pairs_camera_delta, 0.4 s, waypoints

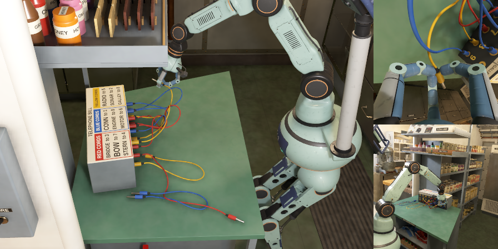R -101 -160 1701, -34 77 54, -93 -19 -31, 6, tips 0 -8 130, 10 11 133, -10 -2 129. Base. Camera 1112, 2 -76 -65

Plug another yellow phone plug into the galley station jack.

position x=-39 y=+35 z=-17 rotation rx=-10.4 ry=-28.9 rz=-13.8 grip=-6 thumb thumb_x=+0 thumb_y=+9 thumb_z=-6 index index_x=-16 index_y=-14 index_z=-14 middle middle_x=+15 middle_y=-1 middle_z=-9 | base forward=+0 left=+0 turn_left=+0.0
